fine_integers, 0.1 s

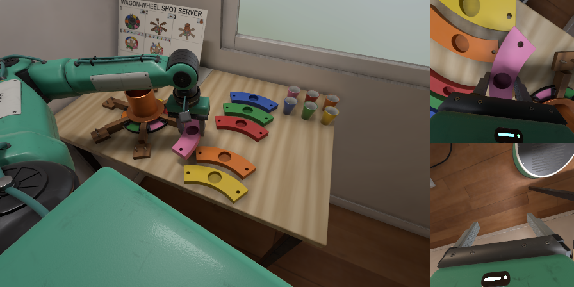R 337 -470 968, 0 0 -100, 0 100 0, 110. L 441 323 866, 1 0 -100, -41 91 -1, 53. Base. Head 32 50. Camera 118 40 1318, 54 33 -77, 52 -85 0
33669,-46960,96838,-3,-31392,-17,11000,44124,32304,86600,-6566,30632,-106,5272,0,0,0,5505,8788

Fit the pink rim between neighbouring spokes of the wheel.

33666,-46978,96781,-3,-31401,-14,11000,42577,34571,86663,-2350,31294,29,4291,0,-1,2,5502,8788
